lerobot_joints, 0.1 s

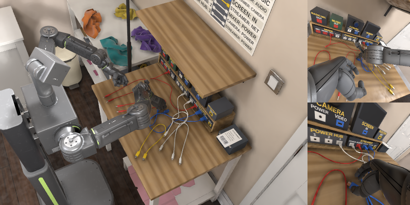R joints 90 0 -118 70 59 -73 135, 616 19 39, 19 18 -97, 69 -72 0, 23, tips 13 21 105, 20 57 105, 6 57 106, -8 34 55, -18 33 50. L joints 92 74 -100 129 94 -32 81, 430 123 190, -21 -86 -47, -91 0 41, 9, tips 14 -24 91, 14 -56 92, 5 -37 62, -8 -34 55, -18 -33 50. Torso joints 664. Base. Camera 34 -862 1395, 33 53 -78, 88 -48 4
{"right_j1.pos": 90.4, "right_j2.pos": 0.0, "right_j3.pos": -118.5, "right_j4.pos": 70.2, "right_j5.pos": 59.0, "right_j6.pos": -72.7, "right_j7.pos": 135.0, "right_grip.pos": 29, "right_thumb_x.pos": 12.7, "right_thumb_y.pos": 21.1, "right_thumb_z.pos": 104.7, "right_index_x.pos": 20.1, "right_index_y.pos": 57.2, "right_index_z.pos": 105.3, "right_middle_x.pos": 5.7, "right_middle_y.pos": 57.1, "right_middle_z.pos": 105.5, "right_ring_x.pos": -8.5, "right_ring_y.pos": 34.0, "right_ring_z.pos": 55.1, "right_little_x.pos": -18.2, "right_little_y.pos": 33.1, "right_little_z.pos": 49.7, "left_j1.pos": 91.8, "left_j2.pos": 74.3, "left_j3.pos": -100.3, "left_j4.pos": 128.7, "left_j5.pos": 94.4, "left_j6.pos": -31.9, "left_j7.pos": 81.0, "left_grip.pos": 12, "left_thumb_x.pos": 14.2, "left_thumb_y.pos": -24.0, "left_thumb_z.pos": 90.8, "left_index_x.pos": 14.4, "left_index_y.pos": -55.5, "left_index_z.pos": 91.6, "left_middle_x.pos": 5.1, "left_middle_y.pos": -36.6, "left_middle_z.pos": 62.1, "left_ring_x.pos": -8.1, "left_ring_y.pos": -33.7, "left_ring_z.pos": 55.1, "left_little_x.pos": -18.2, "left_little_y.pos": -32.9, "left_little_z.pos": 50.3, "t1.pos": 664.3, "forward.pos": 0.0, "left.pos": 0.0, "turn_left.pos": 0.0}

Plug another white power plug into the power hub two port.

{"right_j1.pos": 90.2, "right_j2.pos": -0.1, "right_j3.pos": -118.6, "right_j4.pos": 70.0, "right_j5.pos": 58.9, "right_j6.pos": -72.6, "right_j7.pos": 135.1, "right_grip.pos": 29, "right_thumb_x.pos": 12.8, "right_thumb_y.pos": 21.1, "right_thumb_z.pos": 104.6, "right_index_x.pos": 20.1, "right_index_y.pos": 56.8, "right_index_z.pos": 105.3, "right_middle_x.pos": 5.7, "right_middle_y.pos": 57.1, "right_middle_z.pos": 105.5, "right_ring_x.pos": -8.5, "right_ring_y.pos": 33.9, "right_ring_z.pos": 55.1, "right_little_x.pos": -18.0, "right_little_y.pos": 33.1, "right_little_z.pos": 49.8, "left_j1.pos": 91.8, "left_j2.pos": 74.3, "left_j3.pos": -100.3, "left_j4.pos": 128.7, "left_j5.pos": 94.4, "left_j6.pos": -31.9, "left_j7.pos": 80.9, "left_grip.pos": 12, "left_thumb_x.pos": 14.3, "left_thumb_y.pos": -23.6, "left_thumb_z.pos": 90.3, "left_index_x.pos": 14.8, "left_index_y.pos": -56.0, "left_index_z.pos": 91.7, "left_middle_x.pos": 5.3, "left_middle_y.pos": -36.6, "left_middle_z.pos": 62.1, "left_ring_x.pos": -8.2, "left_ring_y.pos": -33.6, "left_ring_z.pos": 55.1, "left_little_x.pos": -18.0, "left_little_y.pos": -32.9, "left_little_z.pos": 50.0, "t1.pos": 664.3, "forward.pos": -0.1, "left.pos": 0.1, "turn_left.pos": 0.0}
